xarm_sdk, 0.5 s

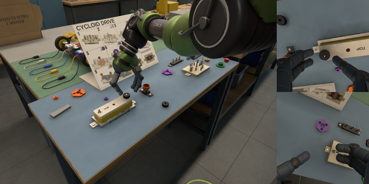R 392 -317 131, 45 -13 -88, 21 -95 25, 49, tips 0 -34 131, 12 33 132, -12 33 132. L 497 17 84, 1 -5 -100, 45 89 -4, 40, tips 0 29 145, 12 -28 147, -12 -28 146. Base. Camera 151 449 449, 47 -68 -56, -83 -56 0
right.set_servo_cartesian([391.8, -317.1, 131.0, 164.2, -23.3, 18.9])
right.set_gripper_position(332)
right.move_thumb(0.0, -33.7, 130.6)
right.move_index(11.5, 32.7, 131.8)
right.move_middle(-11.5, 32.7, 131.8)
left.set_servo_cartesian([497.0, 16.9, 84.2, -177.8, 1.4, 153.4])
left.set_gripper_position(270)
left.move_thumb(0.0, 29.3, 145.2)
left.move_index(11.5, -27.8, 146.6)
left.move_middle(-11.5, -27.7, 146.0)
base.move(0.0, 0.0, 0.0)

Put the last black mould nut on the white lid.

right.set_servo_cartesian([391.6, -317.1, 131.1, 164.2, -23.4, 18.9])
right.set_gripper_position(333)
right.move_thumb(0.0, -33.4, 130.3)
right.move_index(11.5, 33.4, 131.9)
right.move_middle(-11.5, 33.4, 131.9)
left.set_servo_cartesian([466.8, -4.4, 98.2, -172.7, 6.4, 194.3])
left.set_gripper_position(271)
left.move_thumb(0.0, 29.5, 145.2)
left.move_index(11.5, -27.4, 146.5)
left.move_middle(-11.5, -27.9, 146.0)
base.move(-0.1, 0.0, 0.0)
